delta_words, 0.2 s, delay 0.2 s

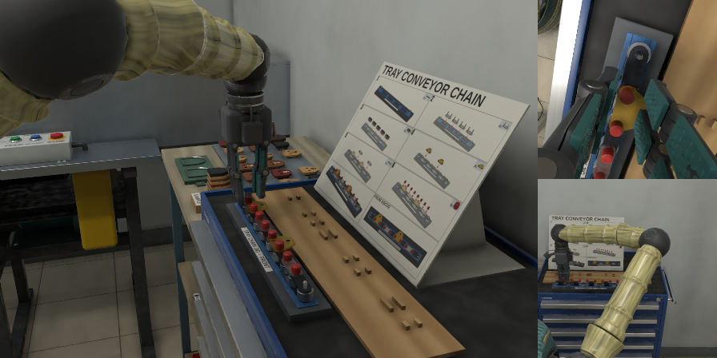R -42 367 943, 0 100 0, 96 0 29, 26. Camera 1400, 0 35 94, 100 1 0

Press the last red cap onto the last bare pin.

R left 5 up 75 near 1 tipaway 0 open 34
